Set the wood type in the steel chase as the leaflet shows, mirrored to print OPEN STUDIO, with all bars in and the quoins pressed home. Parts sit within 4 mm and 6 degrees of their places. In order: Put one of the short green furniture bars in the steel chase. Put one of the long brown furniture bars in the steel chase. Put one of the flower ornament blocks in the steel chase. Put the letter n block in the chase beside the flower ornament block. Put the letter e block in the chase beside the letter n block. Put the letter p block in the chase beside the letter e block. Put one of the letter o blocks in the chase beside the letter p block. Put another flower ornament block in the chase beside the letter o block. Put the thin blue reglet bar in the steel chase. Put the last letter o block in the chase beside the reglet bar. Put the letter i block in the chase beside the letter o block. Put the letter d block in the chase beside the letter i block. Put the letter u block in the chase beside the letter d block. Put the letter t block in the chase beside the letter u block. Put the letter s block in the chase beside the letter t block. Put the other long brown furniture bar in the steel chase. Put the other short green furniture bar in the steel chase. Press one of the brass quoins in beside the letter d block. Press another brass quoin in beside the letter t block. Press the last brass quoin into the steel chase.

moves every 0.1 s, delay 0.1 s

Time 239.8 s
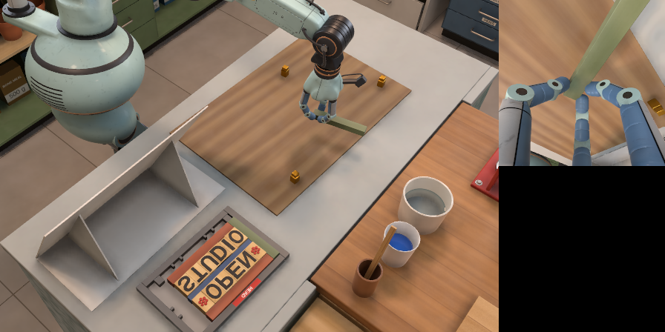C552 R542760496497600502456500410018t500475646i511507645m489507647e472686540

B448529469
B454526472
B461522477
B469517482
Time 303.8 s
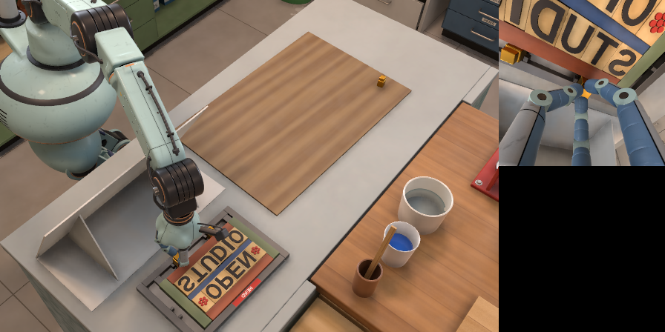C552 R465766402493600498432493427007t500493646i513506648m488506648e429678475

R500507500
R500506500
hold
hold
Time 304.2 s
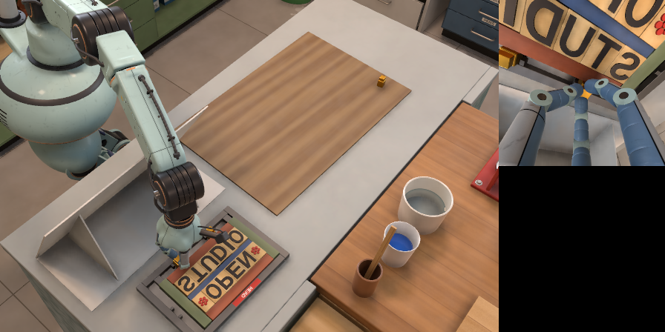C552 R465768402493600498432493427007t500493646i512506648m488506648e429680475

R500506500
R500509501
R500511501501500501500t500501500i497500498m503500498
R500512500i495501496m505499497
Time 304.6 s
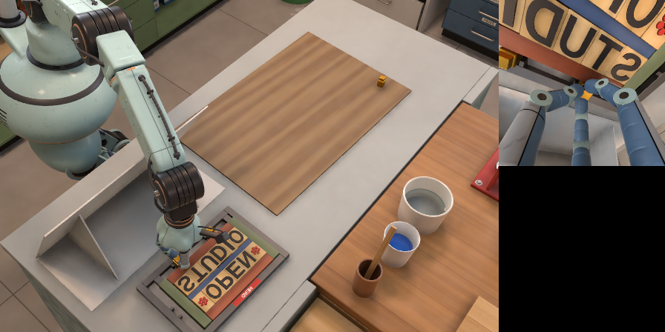C552 R465769402493600497432493427006t500494645i512505648m488506648e429680475

R500512500t500500501i494502496m507499497
R499512501t500501500i492502496m511499496
Rt500501499i490501498m514499495
Ri488501499m517498494
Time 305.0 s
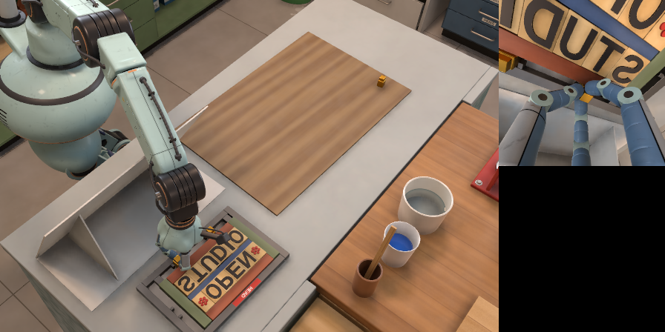C552 R465770402492600497432493427007t500494646i512506645m486507647e429681475

hold
R499511500i497499501m505499499
Rt500501500i496500501m508498498
Ri495500501m511498497
R499508501t500502499m515498495
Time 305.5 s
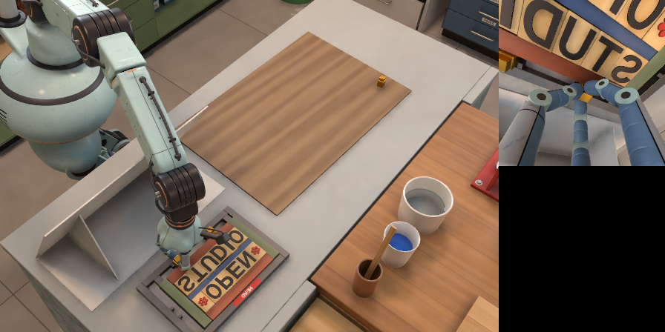C552 R466770402492600497432493427007t500493646i511505646m485506648e429681475

R499505501t500503498i494501501m519499493
R499503501t500504498i493502500m521499491
R499502500
R499501500
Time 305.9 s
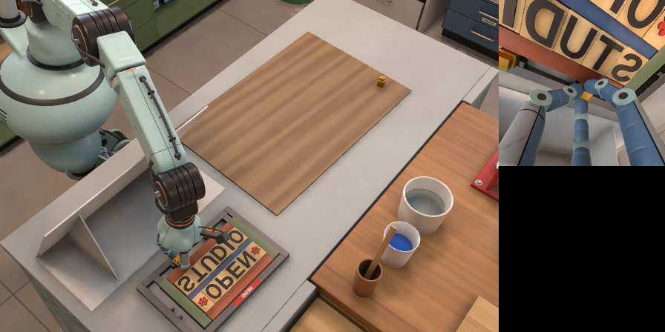C552 R465769402492600498432493427007t500494646i512506649m487507648e429680475

R500500500
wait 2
Rt500493501i504503500m496502500
Rt500488501i507504500m493504500
Rt500486501i510506500m490505500
Rt500497501i510506501m492505501
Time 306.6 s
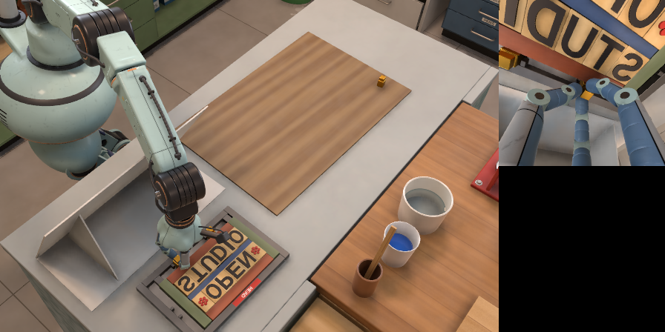C552 R465769402492600498432493427014t500489646i515508649m485509648e429680475

Rt500504500i507504502m500501501
Ri501501502m504498500
Rt500504499i493496501
Rt500502500i492495501m504498500
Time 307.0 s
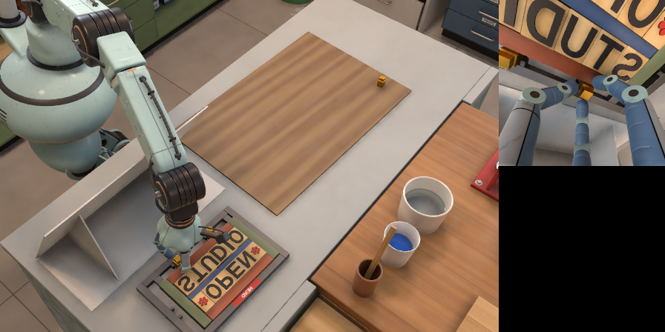C552 R465769402492600498432493427024t500487647i521511650m481512649e429681475

R499502500i492494501
Ri490493498
Ri491494497
Ri494496496
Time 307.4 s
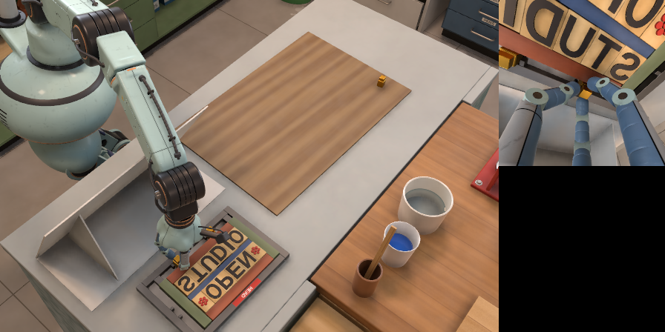C552 R465769402492600498432493427015t500489647i515507651m484510649e429680475

R500501501i502501498
R499495501i508506500
R500488500500498500500i508506499
R504482500500493499500i506505500
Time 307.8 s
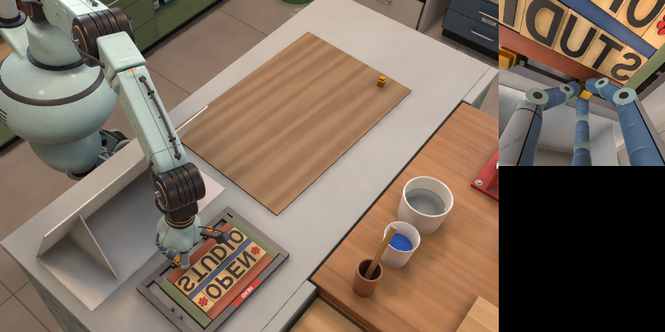C552 R465768402492600498432493427014t500489647i515507649m484510649e429680475

R509480501501486499500i501501499m499500499
R509484501501476499500i499500499m498500498
R507489501501468498500i498499498
R504492501502464498500
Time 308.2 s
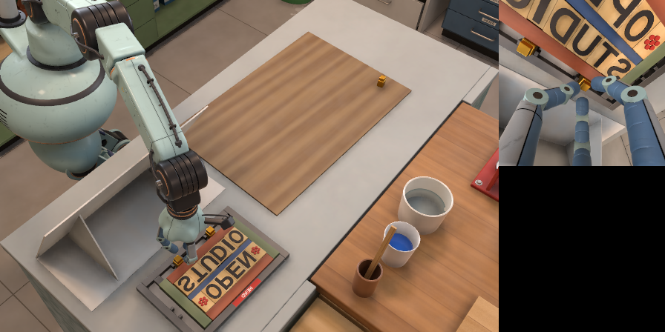C552 R468761402494600497449494414018t500489647i519511649m484510648e429677476

R503493500502464498500m499501499
R504493499502464498500m499501499
R504492500502465499500i500501500
R504492500502465499500
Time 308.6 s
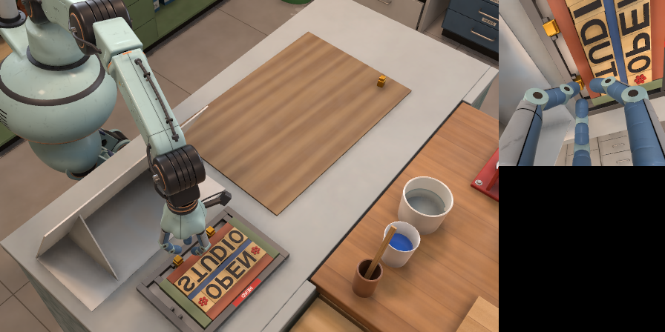C552 R470757403498600498501498400018t500489647i518510647m483510647e428675477

R505491500503466499500
R503494500502479500500
hold
R500500500500499500500
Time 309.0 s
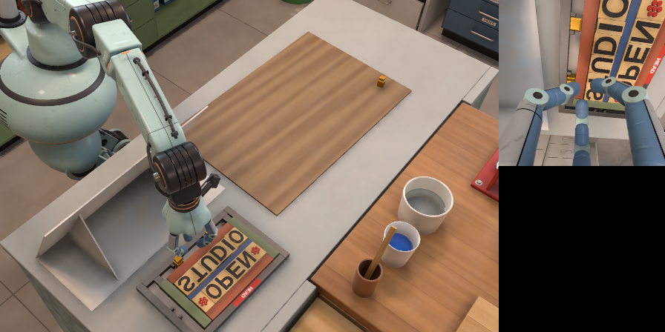C552 R472754403500600500544500410019t500489647i518511647m482510646e428676476

hold
R500500500
B501500501
B508503507
B519509517
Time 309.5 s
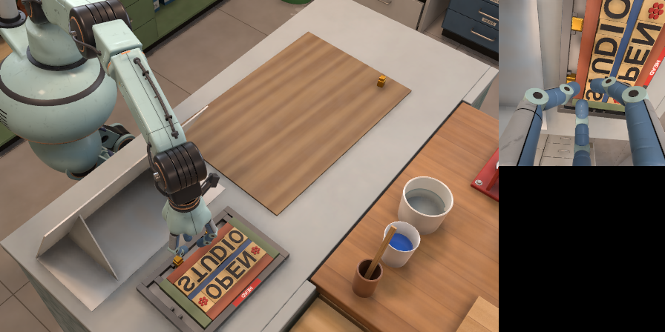C552 R472754403500600500545500411019t500489647i518511647m482511646e428676476

B532515529
B543520538
B551524545
B554526548
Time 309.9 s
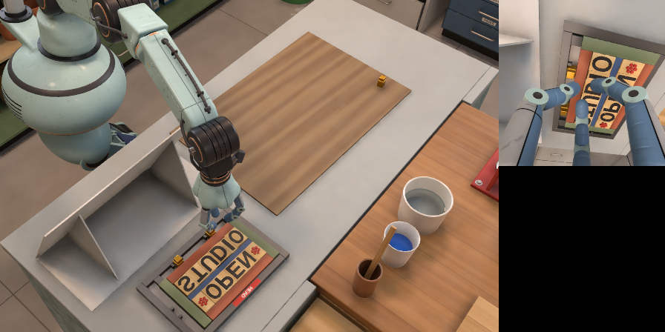C552 R489754422500600500552500415019t500489647i518511647m482511646e440676492

B552525547
B547522543
B540518536
B528513525
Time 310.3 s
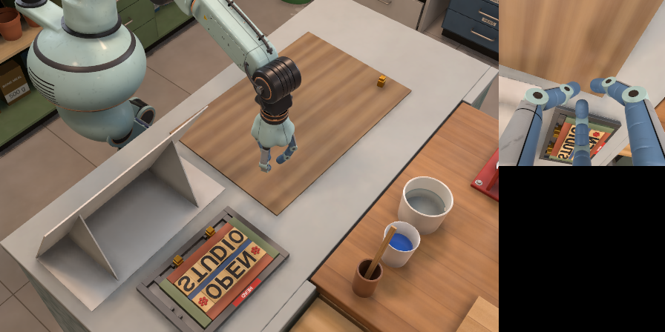C552 R518754462500600500564500423019t500489647i518511647m482511646e459676524

B515507514
B507501506
B511495508
B523490517
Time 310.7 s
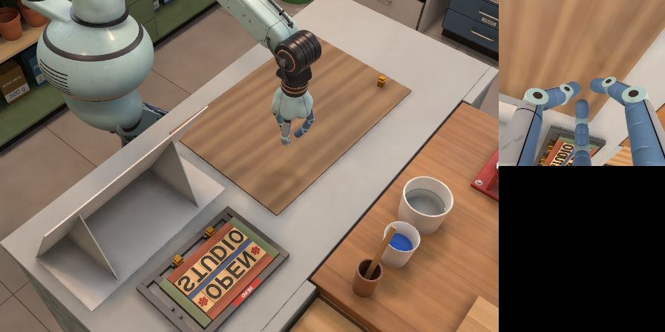C552 R527753478500600500567500426019t500489647i518511647m482511646e465676536

B537487527
B549484535
B555482539
B558481541
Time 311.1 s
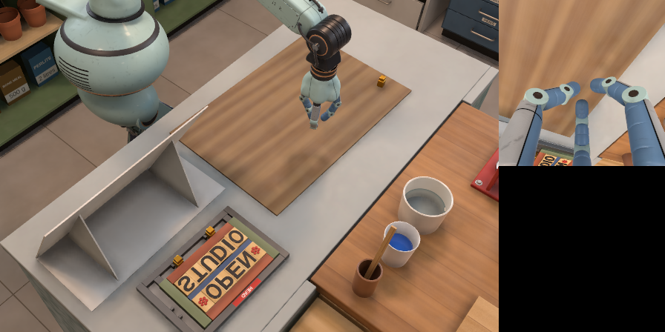C552 R548754496500600500573500431019t500489647i518511647m482511646e482676550

B558481542
B554483539
B547485534
B537488527
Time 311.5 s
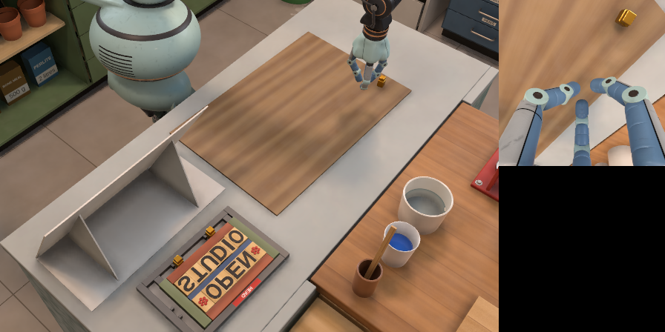C552 R581754531499600500581500441019t500489647i518511647m482511646e508676576

B524492518
B512496509
hold
hold
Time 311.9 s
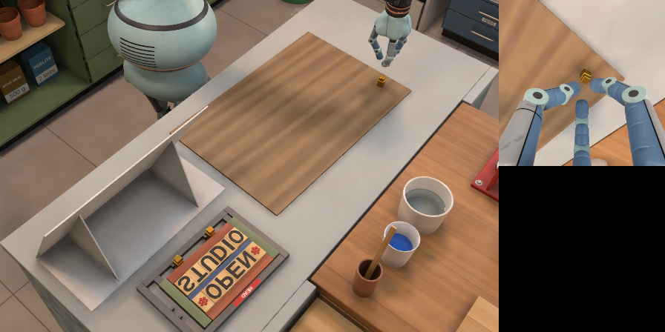C552 R595754549499600500584500446019t500489647i518511647m482511646e520676590

hold
hold
hold
hold
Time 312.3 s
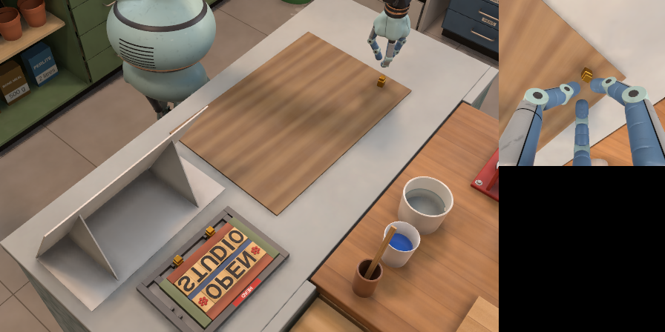C552 R594754548500600500584500446019t500489647i518511647m482511646e519676589

hold
R501510495
R502520492500501500500
R501526494
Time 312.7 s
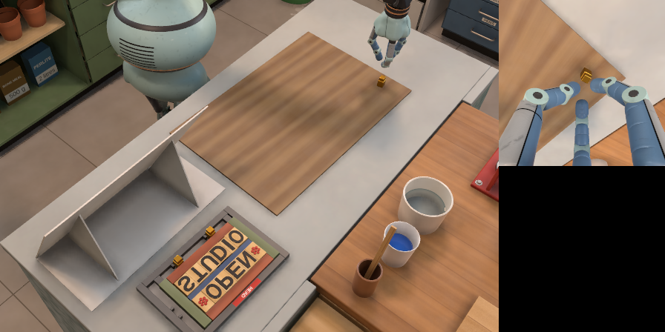C552 R594755548500600500584500446019t500489647i518511647m482511646e520678589

R500526497
R500522500
R500516500
R500510500
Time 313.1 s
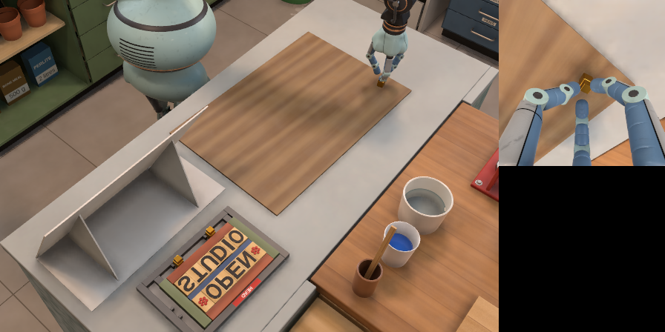C552 R595766546499600500584501445019t500489647i518511647m482511646e521684587

hold
hold
hold
hold
hold
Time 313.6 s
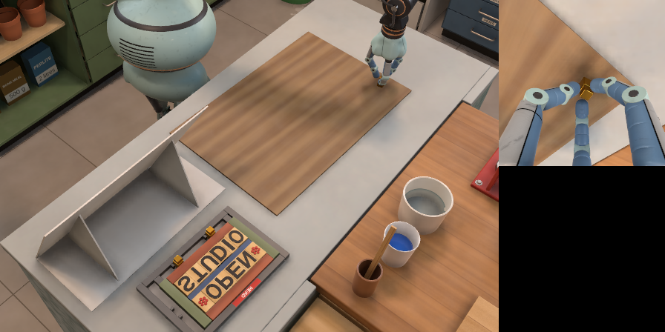C552 R595768546500600500584500445019t500489647i518511647m482511646e521685587

R500500499
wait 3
Rt500505499i492495500m508495500
hold
Rm507496500
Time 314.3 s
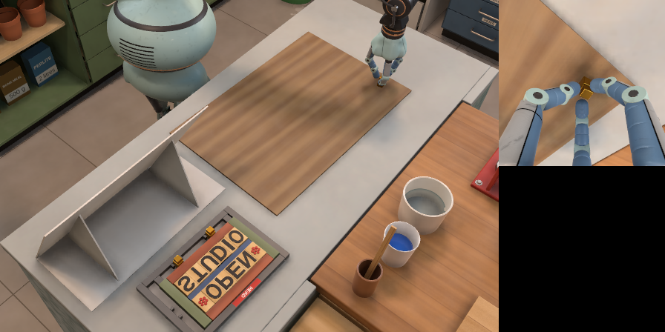C552 R595768546500600500584500445017t500490646i517510647m483510647e521685587

Rt500503499i495497498m505497499
Rt500504498i492496496m508496498
Rt500505498i489494495m510495497
Rt500506497i487493493m513494495
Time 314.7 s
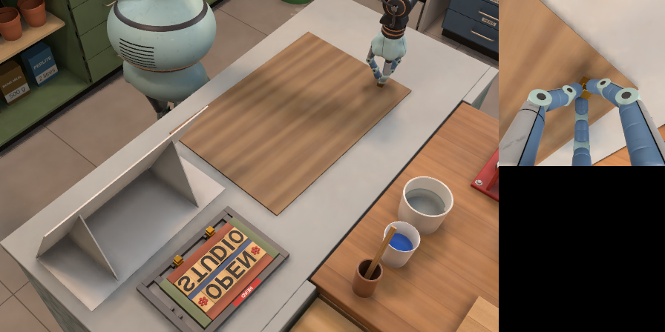C552 R595768546500600500584500445009t500492646i513507648m487507648e521685587

Rt500507497i484492492m514494494
Rt500508496i482492490m516494492
hold
hold
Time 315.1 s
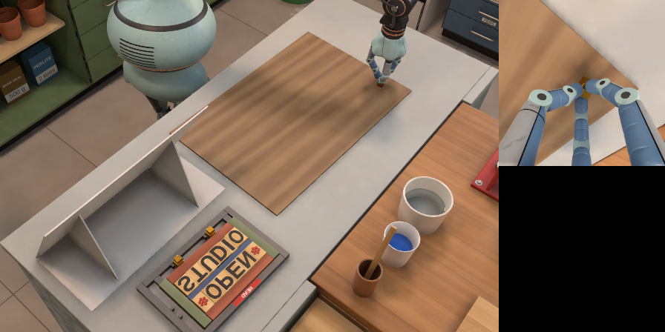C552 R595768546500600500584500445007t500493646i513506648m488506648e521685587

R497479496500505499500
R493461490499512499500
R486467482499524499500
R481485476498536499500
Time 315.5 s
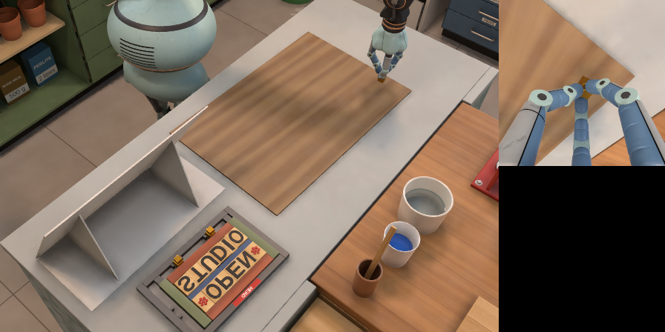C552 R593760544501600499579499438007t500493646i513506648m488506648e519679587

R479496473498538499500
R480499475498533499500
R488500485499519499500
hold
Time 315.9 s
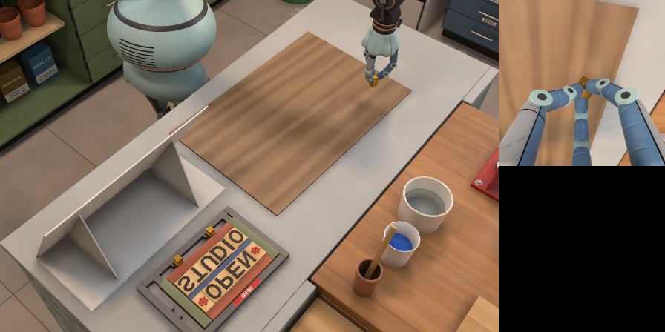C552 R585756533501600496537496407007t500493646i513506648m488506648e515673583

R500499500499501500500
hold
hold
hold
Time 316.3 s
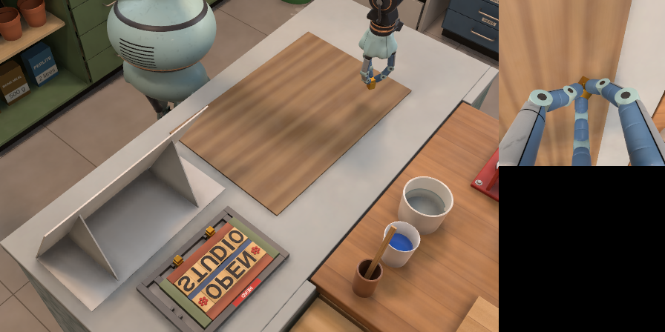C552 R584756532502600495531495405007t500493646i513506648m488506648e514672583

B497501500
B494503501
B489505502
R499500499 B485508503
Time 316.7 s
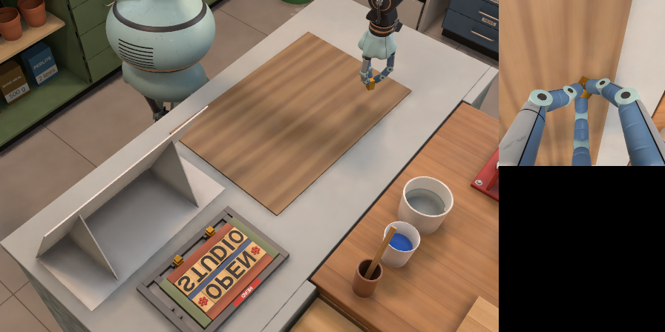C552 R583756531502600495532495405007t500493646i513506648m488506648e513672582

B480510503
B476511504
B472513505
B469515506
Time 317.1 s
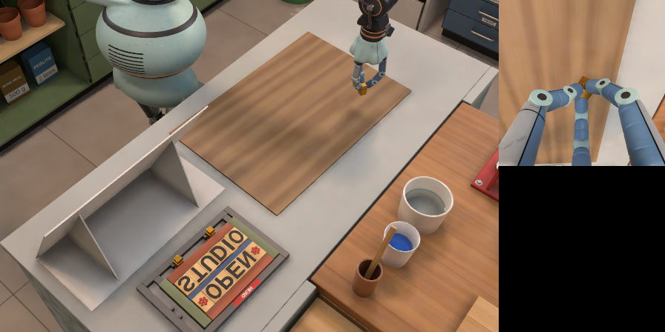C552 R576756525502600495533495406007t500493646i513506648m488506648e507673576

B465517506
B461518507
B457520508
B454522508
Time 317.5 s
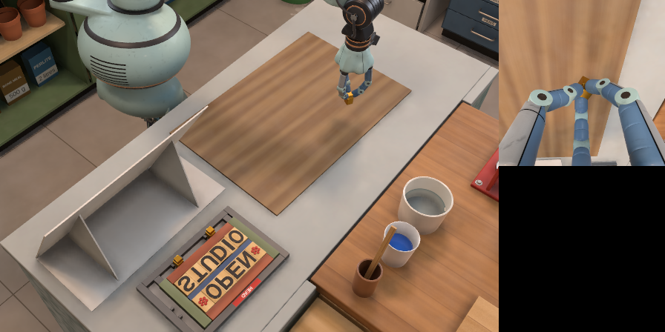C552 R566756516502600495535495406007t500493646i513506648m488506648e496673566

B451524508
B448524509
B445526510
B443527510
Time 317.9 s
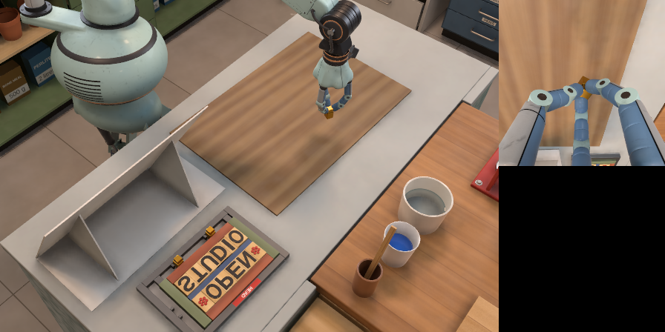C552 R551756502502600495537495407007t500493646i513506648m488506648e480673551

B441528510
B438529511
B436530511
B435530511
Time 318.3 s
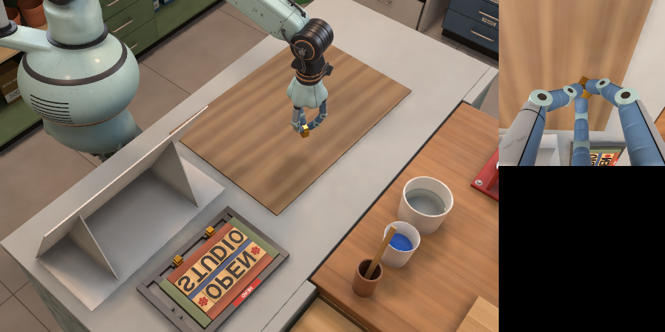C552 R534756486502600496540495409007t500493646i513506648m488506648e462672533

B434531512
B433531512
B432532512
B432532512
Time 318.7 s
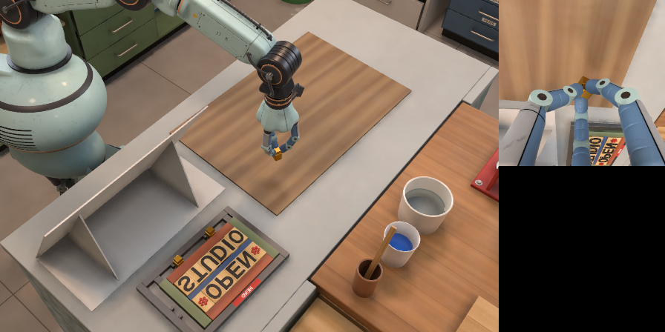C552 R516756467502600496543495410007t500493646i513506648m488506648e443672512

B432532512
B434531511
B435530511
B435530512
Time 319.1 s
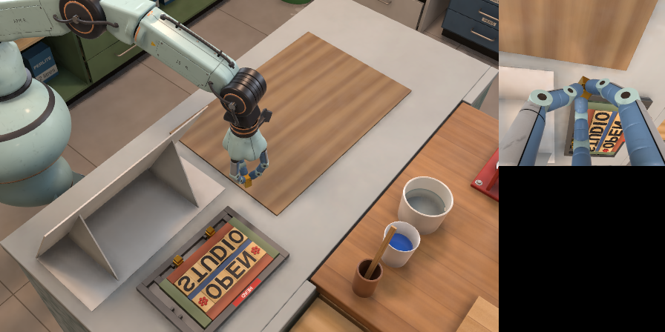C552 R498756447502600496546495412007t500493646i513506648m488506648e423673489

B436530512
B437530511
B439529510
B441528510
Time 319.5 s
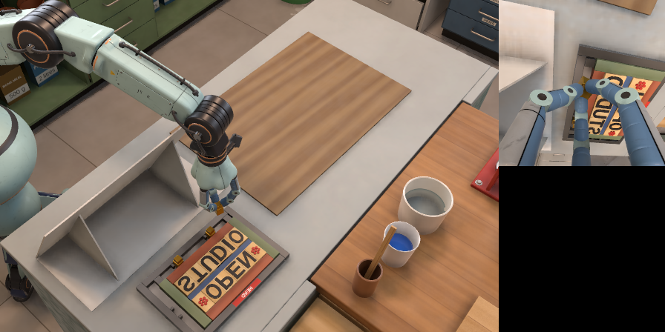C552 R482756428502600496549495413007t500493646i513506648m488506648e406673467

B443527510
B445526510
B448524509
B451523509
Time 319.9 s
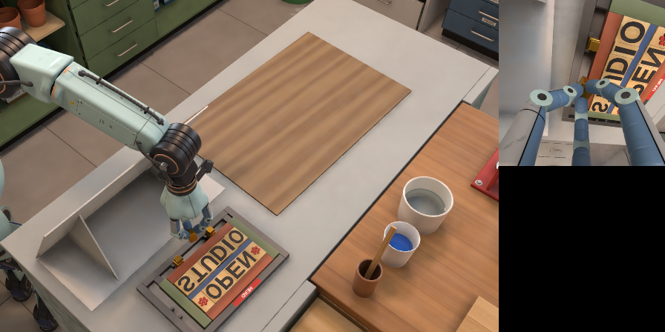C552 R469756410503600496552495415007t500493646i513506648m488506648e391672447

B454522508
B458520507
B462518506
B466516506
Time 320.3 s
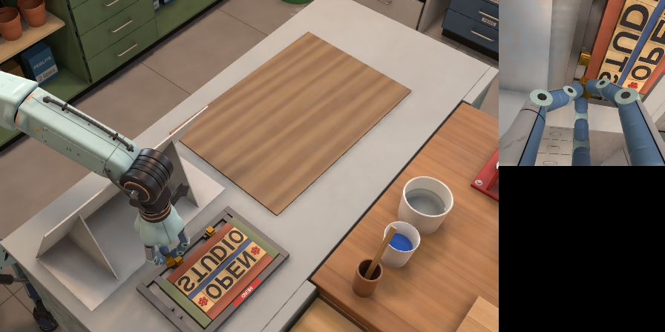C552 R458756396503600496554495416007t500493646i513506648m488506648e379673430

B470514506
B473513505
B477511504
B482509503
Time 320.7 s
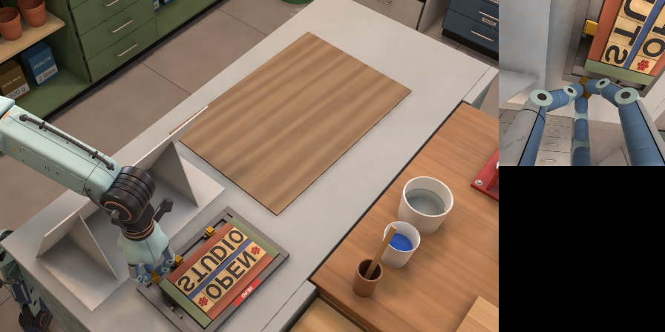C552 R452756387503600496555495417007t500493646i513506648m488506648e371672419

B486507503
B490505502
hold
B496500502
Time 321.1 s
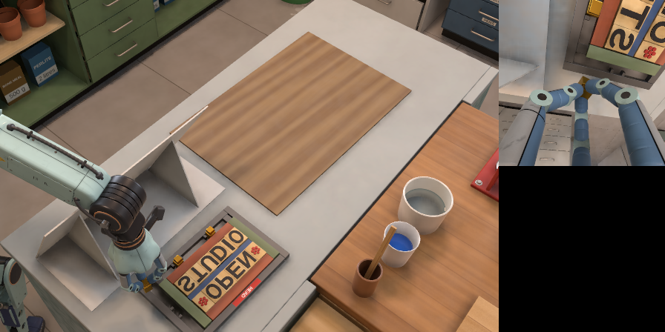C552 R449756382503600496556495417007t500493646i513506648m488506648e368672413

B488498509
B474495519
B460492529
B451490536
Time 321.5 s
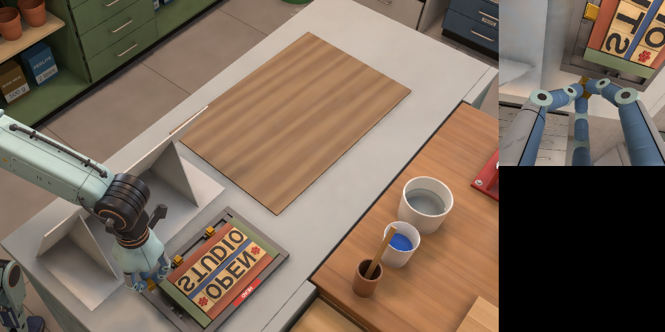C552 R451756382503600496559495420007t500493646i513506648m488506648e369672410

B444489542
B441488544
B442488544
B447489540
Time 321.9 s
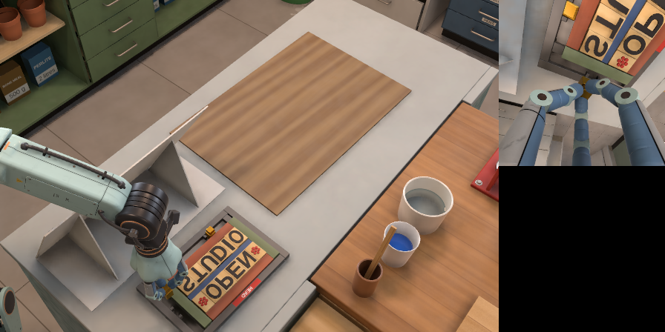C552 R461756378504600496569495428007t500493646i513506648m488506648e375672397

B455491534
B468494525
B481496515
hold
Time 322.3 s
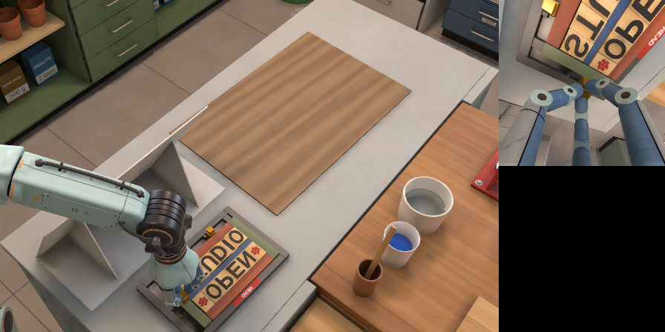C552 R468756377504600497575495434007t500493646i513506648m488506648e381673386

hold
hold
hold
hold
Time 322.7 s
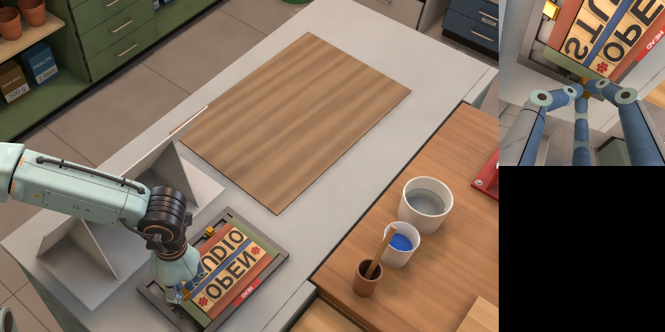C552 R468756378504600497576495435007t500493646i513506648m488506648e382672386

hold
hold
R489512495
R481522491499501499500
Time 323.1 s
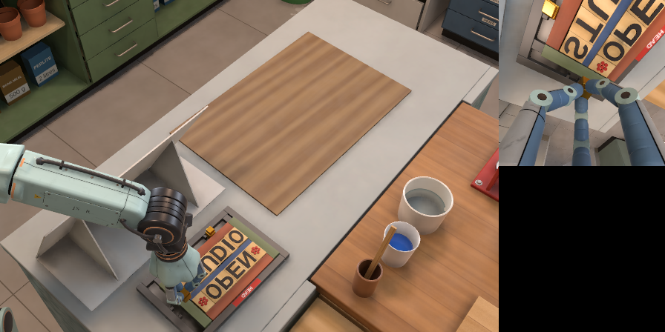C552 R468757377504600497576495435007t500493646i513506648m488506648e382673386

R486515493
R494504498
hold
hold
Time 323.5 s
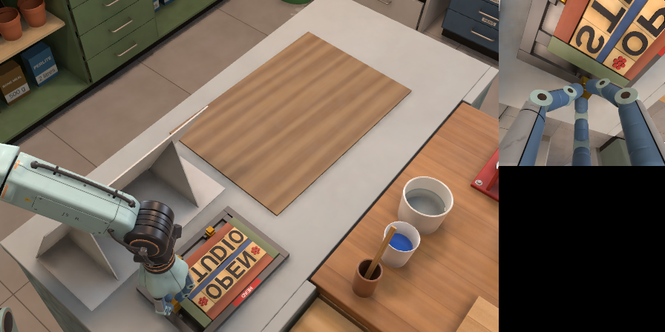C552 R463762374505600496575494434007t500493646i513506648m488506648e380668385

hold
R500500500
hold
R501500501
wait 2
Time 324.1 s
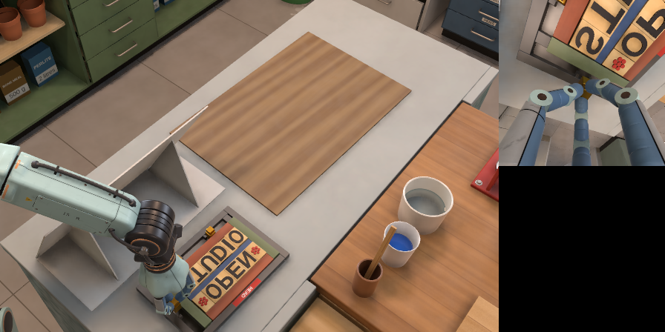C552 R463762375505600496575494434007t500493646i513506648m488506648e380668385

hold
R500506500499505501500
R501510500498509503500
R502508501499507502500
